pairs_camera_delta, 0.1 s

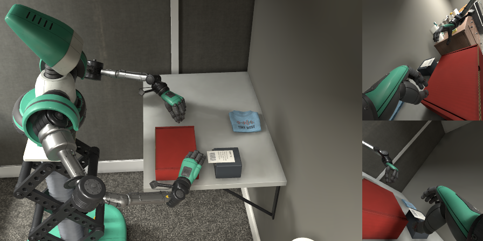R 47 179 1812, 30 1 95, 23 -97 -7, 66, tips 15 6 124, 21 87 125, 4 87 125, -12 87 122, -28 90 109. L -15 -5 2069, 29 90 31, -65 -5 76, 6, tips 15 -36 124, 23 -57 126, 6 -57 125, -9 -40 66, -21 -39 60. Base. Camera 1381, 0 -79 -61

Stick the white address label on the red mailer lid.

R: position x=+2 y=-1 z=-1 rotation rx=+0.1 ry=+0.0 rz=-0.5 grip=+1 thumb thumb_x=+0 thumb_y=+0 thumb_z=+0 middle middle_x=+0 middle_y=+0 middle_z=+0 ring ring_x=+0 ring_y=+0 ring_z=+0 little little_x=+0 little_y=+0 little_z=+0 | L: position x=+0 y=+0 z=+0 rotation rx=-0.1 ry=+0.0 rz=-0.1 grip=-1 thumb thumb_x=+0 thumb_y=+0 thumb_z=+0 index index_x=+0 index_y=+0 index_z=+0 middle middle_x=+0 middle_y=+0 middle_z=+0 ring ring_x=+0 ring_y=+0 ring_z=+0 little little_x=+0 little_y=+0 little_z=+0
